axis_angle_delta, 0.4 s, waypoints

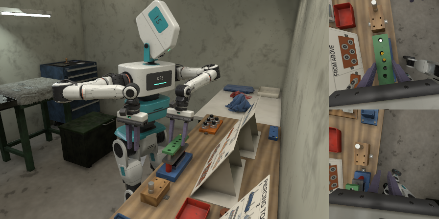R 351 -360 179, 0 0 -100, -94 -33 0, 24. L 410 -131 145, 7 -20 -98, -94 -33 0, 56. Base. Camera 1110 -936 687, -66 67 -33, 71 71 2

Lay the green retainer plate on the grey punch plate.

right position: -0.1 0.0 0.0
left position: 0.0 0.0 -3.1; rotation: -0.45 -0.54 0.71 0.2; gripper: 4.6
base: 0.0 0.0 0.0
